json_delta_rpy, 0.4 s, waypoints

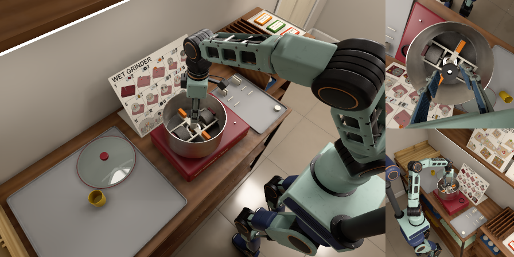R 502 173 254, 0 0 -100, -69 73 0, 56. Base. Camera 158 552 926, 37 -40 -84, -69 -72 4

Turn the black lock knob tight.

{"arm": {"position": {"x": 0.0, "y": -0.1, "z": 0.0}, "rotation": {"roll": 0.0, "pitch": 0.0, "yaw": 19.2}}, "base": {"forward": 0.0, "left": 0.2, "turn_left": 0.0}}
